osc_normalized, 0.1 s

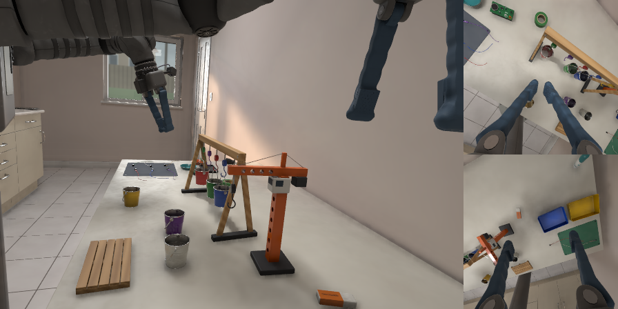R 451 -652 1120, 0 0 -100, -52 -85 0, 124. L 470 4 1033, 33 -10 -94, 13 -98 15, 14. Camera 151 -777 1114, 59 79 -18, 81 -58 8

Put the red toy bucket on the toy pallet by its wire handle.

[0.000, 0.000, 0.000, 0.000, 0.000, 0.000, -1.00, 0.040, -0.023, -0.050, -0.028, -0.055, 0.084, 0.78]
